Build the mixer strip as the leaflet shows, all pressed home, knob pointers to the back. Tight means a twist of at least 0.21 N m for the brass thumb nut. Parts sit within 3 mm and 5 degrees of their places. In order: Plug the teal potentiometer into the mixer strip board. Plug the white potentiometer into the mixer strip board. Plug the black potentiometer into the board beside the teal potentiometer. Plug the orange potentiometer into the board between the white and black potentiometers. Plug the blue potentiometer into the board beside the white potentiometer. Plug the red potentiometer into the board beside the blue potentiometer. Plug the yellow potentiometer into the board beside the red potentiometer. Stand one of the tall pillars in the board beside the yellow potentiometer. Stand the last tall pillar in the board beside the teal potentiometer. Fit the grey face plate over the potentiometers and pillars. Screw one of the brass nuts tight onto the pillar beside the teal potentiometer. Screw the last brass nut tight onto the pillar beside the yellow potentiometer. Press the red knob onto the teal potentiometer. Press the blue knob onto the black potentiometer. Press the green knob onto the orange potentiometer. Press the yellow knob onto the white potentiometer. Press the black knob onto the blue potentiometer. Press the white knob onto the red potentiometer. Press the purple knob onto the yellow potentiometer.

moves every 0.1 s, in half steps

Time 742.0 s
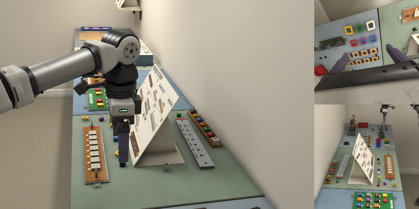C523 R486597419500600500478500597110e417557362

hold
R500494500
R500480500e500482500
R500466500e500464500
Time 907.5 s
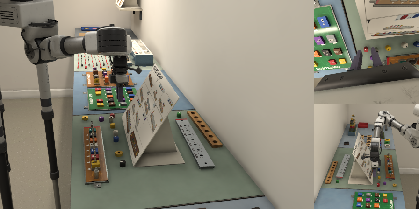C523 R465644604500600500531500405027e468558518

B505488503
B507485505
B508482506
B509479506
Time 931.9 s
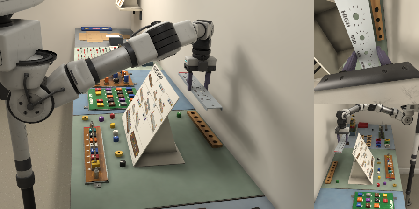C523 R544605555500600500598500518056e507546472

R463394490e501482477
R431424480e512490456
R402454470500498500500e515490440
R387478465e516500438
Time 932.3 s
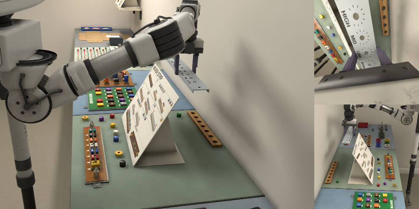C523 R528591550501600500598499519056e508543463

R381492463e512500445
R379502465e510506455
R379502465499498502500e509508465
R379502465
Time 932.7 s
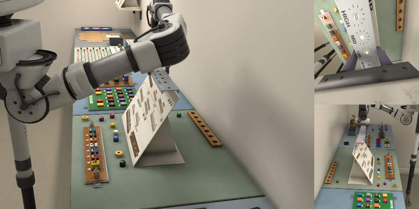C523 R503590542501600500598499519056e510544453

R380502463e500494481
R378502462e504510493
R379508465499498502500e505514504
R388532468
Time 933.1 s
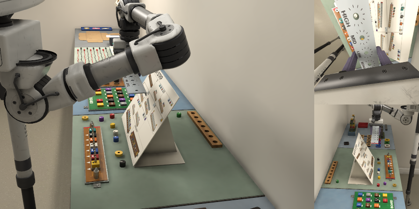C523 R477592534501600501598499520056e511544450

R402560472
R431590480499498504500
R460612487
R481622494499498502500
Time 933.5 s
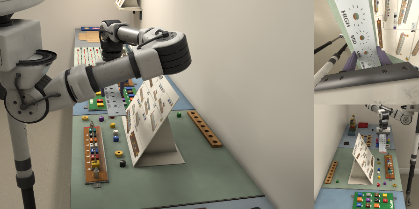C523 R465612530500600500598500521056e512549453

R492622498
R496618499
R498612499
R498598499e511556512
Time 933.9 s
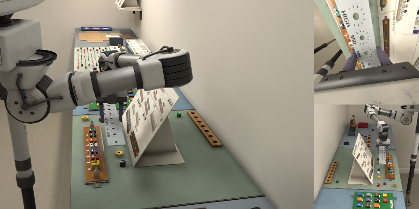C523 R465638530500600500598500521056e515560457

R498578499e507548511
R498554499
R498532499
R500514500
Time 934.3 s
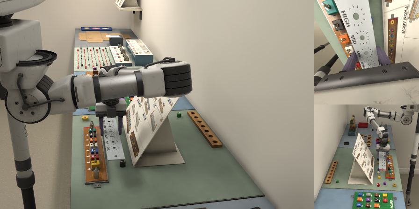C523 R464649530501600500598499521056e516568459

hold
hold
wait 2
R477498494
R451498488
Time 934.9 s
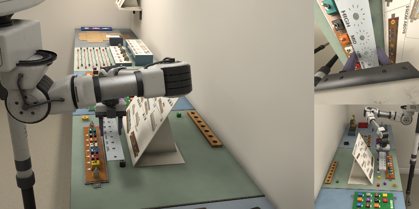C523 R463649530501600500598500521056e516568460

R436498483
R434500483499498502500
R452506486
R473512493
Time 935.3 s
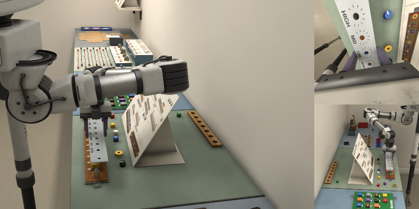C523 R450649527500600500598500522056e514569466

R488508498
R496502499
hold
hold
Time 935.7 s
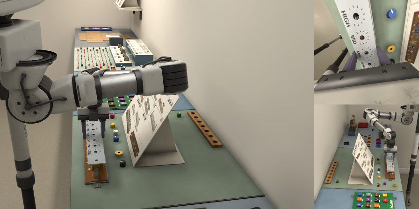C523 R449651526500600500598500522056e514570467

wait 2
R500500500
R500504500
R500508500
R500510500
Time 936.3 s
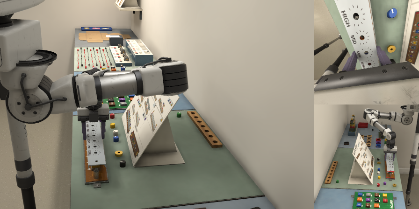C523 R449652526500600499598500522056e514570467

R500510500
R500510500
R500510500
R500510500
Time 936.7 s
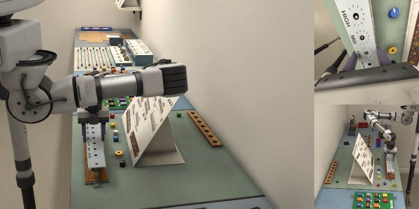C523 R449654526500600500598500522056e514572468

R500508500
R500508500
R500510500
R500510500
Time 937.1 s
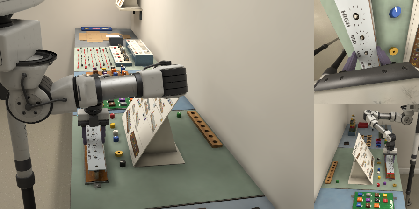C523 R449657526500600500598500522056e514573468

R500510500
R500510500
R499510502502500501500
R499508502
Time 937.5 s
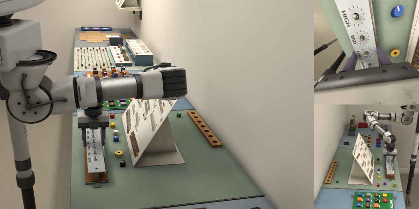C523 R449659526500600500598500522056e514574469

R500508500
hold
hold
R500504500500500500510
R500504500500500500509
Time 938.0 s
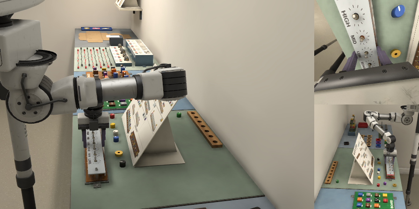C523 R449660526500600500598500522056e514575469

hold
hold
R500496500
R500472500
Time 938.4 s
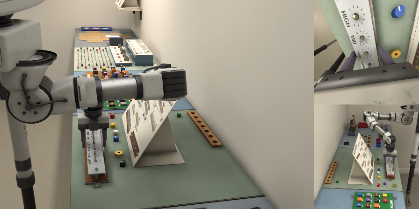C523 R449659526500600500598500522065e514575469

R500450500500500500479
R501438503500498500500
R499440508500494500500
R494456538500480500500
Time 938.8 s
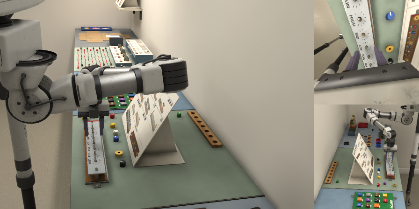C523 R449647528500600500597500525044e514568467

R488474570500462500500
R487490586500444500500
R487498586500430500500
R488500582500422500500
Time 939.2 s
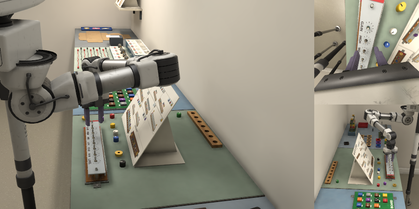C523 R445645546500600500576500565044e509568481

R489500580500422500500
R487502580502422501500
R487502580502422501500
R489500578502422501500
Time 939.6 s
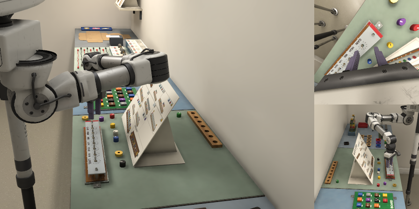C523 R443645563500600500528500596044e502571493

R489500578502422501500
R487500580500422500500
R487500580500420500500
R487500580502420501500
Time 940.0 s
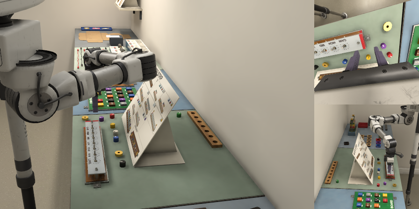C523 R440645580500600499470501595044e492574505

R489504580502422501500
R489516580503422499500
R488530576503424499500
R490550558500440500500
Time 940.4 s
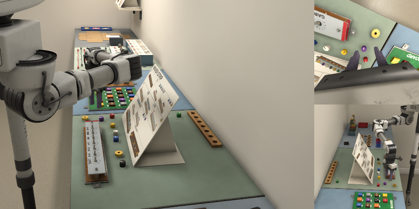C523 R437649597500600500424500565044e480578516

R494562538500460500500
R498554520502478501500
R499538508
R500520500
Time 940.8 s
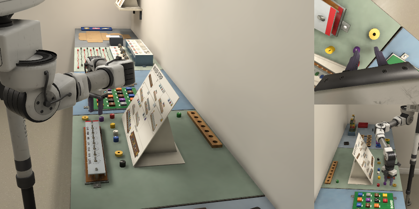C523 R437660600500600500416500554044e474585519

hold
hold
hold
R473500491
R449504483
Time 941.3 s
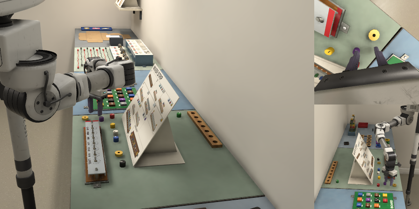C523 R435660600500600500416500554044e474585519

R443508481
R454512485
R473518491
R492524498
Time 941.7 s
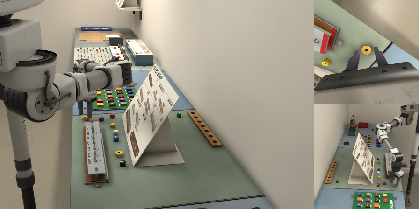C523 R425662597500600500416500554044e472586521

R500522500
R500516500
hold
R500502500
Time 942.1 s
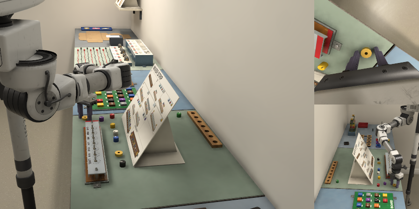C523 R425666596500600500416500554044e471588521

R500500500500498500460
R500500500500498500460
R500500500500500500460
hold
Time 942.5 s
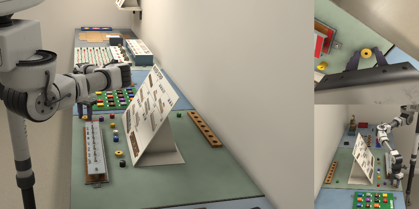C523 R425666596500600500415500553043e471588521

hold
R500500500500500500471
hold
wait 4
R500472500
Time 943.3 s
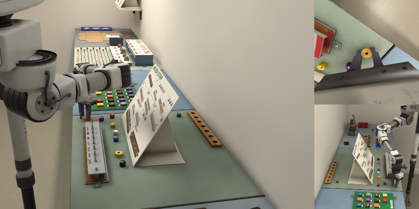C523 R425666596500600500416500554029e471588521

R500442500500498500500
R503418499500484500500
R505414491500464500500
R515428473500444500500
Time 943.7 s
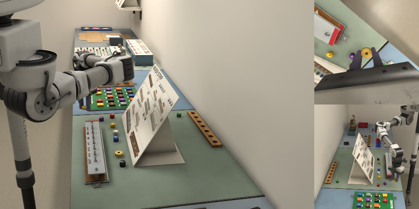C523 R425650596500600500409500542029e474580520

R523454455500428500500
R531476443500422500500
R534492435498420499500
R536498434498422499500
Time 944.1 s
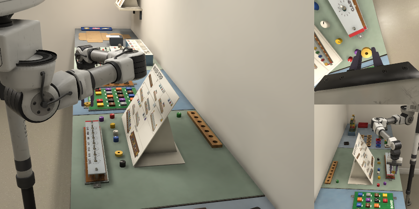C523 R431644584500600501401500487029e486575511

R533500437498428499500
R527500448497450501500
R521500461497476501500
R511500478500492500500
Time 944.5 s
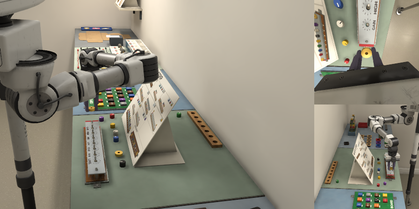C523 R438644573500600500413500451029e495575503

hold
hold
hold
R500512494
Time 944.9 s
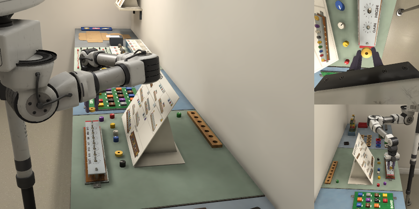C523 R438644572500600500413500450029e495574502

R499526489
R499534491
R499536497
R500530500
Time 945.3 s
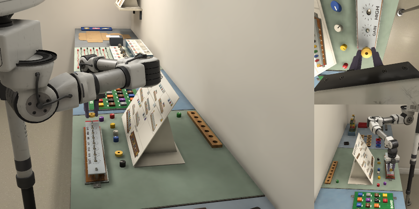C523 R438651571500600500413500451029e496578502

R500522500
R500514500
R500510500
R500508500
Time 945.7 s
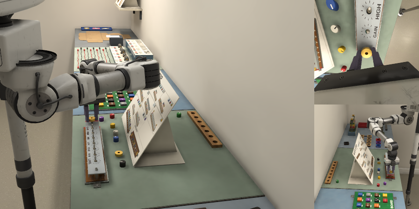C523 R438654570500600500413500450029e496579502

R500508500
hold
hold
R500502500500520500500
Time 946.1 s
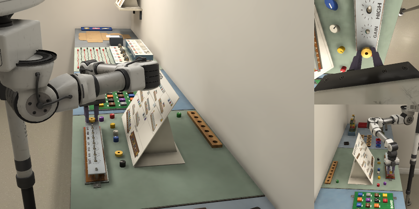C523 R438655571500600500413500450029e495580502

R500502500500544500500
R500502500500576500500e500508500
R500502500500604500500
R500502500500616500500
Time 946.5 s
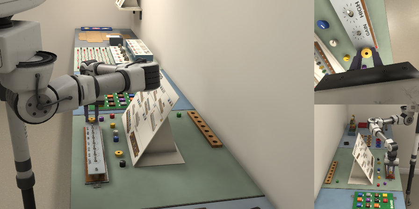C523 R438655571500600500400500501029e496581502

R498502499500620500500
R498502499500620500500
R498502499500620500500e501512498
R498500499500618500500
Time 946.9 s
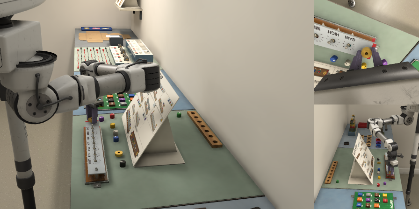C523 R438655570500600501438500578029e496582501

R498500499500618500500
R497500501500620500500
R497500501500620500500
R497500501500620500500
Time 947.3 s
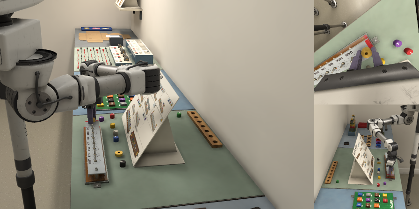C523 R438655570500600501522499598029e496583501

R497500501500620500500
R497500503500620500500
R497500503500618500500
R497500503500618500500
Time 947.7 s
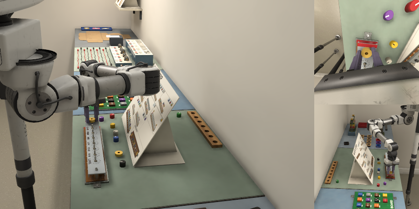C523 R438655570500600500589500545029e496584501

R499500504500620500500
R499500504502620501500
R499500504502620501500
R499500504500620500500
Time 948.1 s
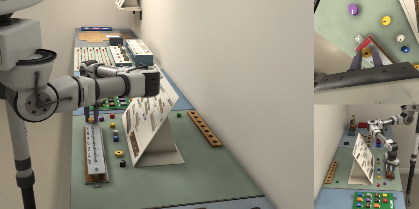C523 R438655570500600500591500459029e496586501

R499500504500620500500e497516501
R501500504501618498500
R501500504501618498500
R501498503501620498500
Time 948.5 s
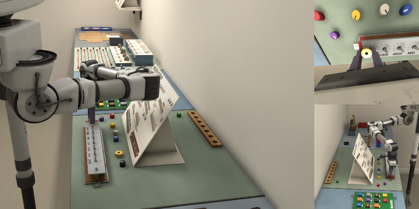C523 R438656570500600500526500403029e496589501

R501500503500616500510
R501498503500590500507
R501498503500556500500
R499498502500512500500
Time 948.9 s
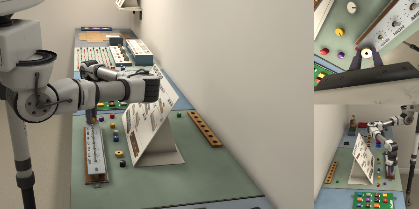C523 R438655571500600500461500408036e496590500

R500500500500468500500
R500500500500426500500
R500500500500396500500
R500500500500384500500e499494502
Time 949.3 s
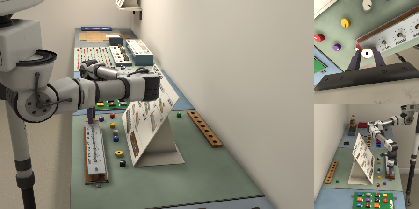C523 R438655571500600500508500400036e496588501

R500500500500382500500
R500500500500382500500
R500500500500382500500
R498500499500380500500
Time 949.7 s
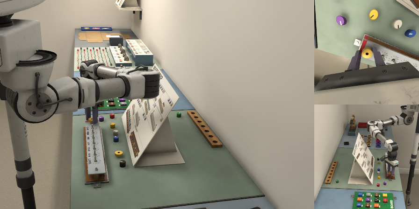C523 R438655571500600500582500442036e496587501

R500500500500380500500
R500500500499382502500
R500500500499382502500
R500500500502382501500
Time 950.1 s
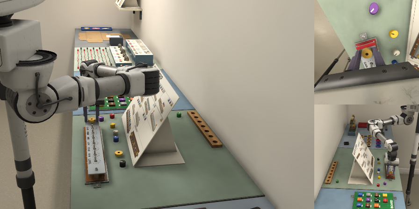C523 R438655571500600500596500527036e496584502

R500500500502382501500
R500500500500382500500e500500500
R500500500500380500500
R500500500500380500500
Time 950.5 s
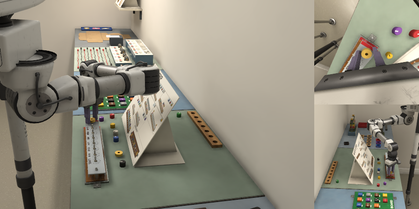C523 R438655571500600500540500591036e496584501

R500500500500382500500
R500502500500382500500
R500500500500382500500
R501500498500382500500
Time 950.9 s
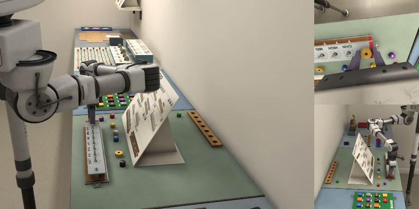C523 R438656571500600501455500589036e496582502

R500500500500380500500
R500500500500380500500
R500500500500382500500
R500500500498382499500e500500500
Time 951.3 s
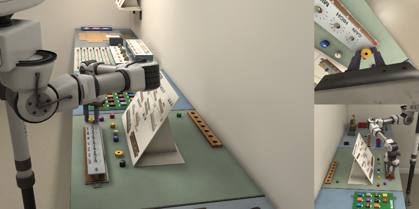C523 R438655570500600501402500522036e496580502

R500500500498386499489
R500500500500410500500
R500500500500440500500
R500500500500470500500
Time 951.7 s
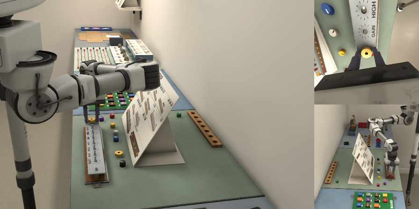C523 R438655570500600500410500457035e495580502

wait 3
R500500500500500500495
hold
hold
R500500500500548500500
